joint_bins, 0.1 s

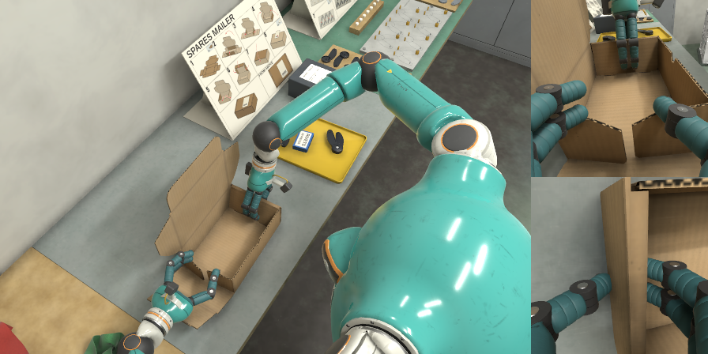R joints 79 55 -78 104 86 -64 -28, 441 -111 825, -1 24 -97, -4 97 24, 20, tips 0 -14 143, 12 23 146, -12 23 146. L joints 33 55 -36 90 143 -55 -15, 442 125 881, 8 -98 -16, -99 -5 -16, 55, tips 0 37 146, 12 -35 146, -12 -35 147. Torso joints 469. Base. Camera 35 472 1881, 33 -51 -79, -84 -54 -1

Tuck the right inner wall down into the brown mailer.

136 121 119 126 124 121 136 10 128 128 128 128 128 128 128 128 128 128 128 128 128 128 128 128 122 128 126 127 128 128 128 128 128 128 128 128 128 128
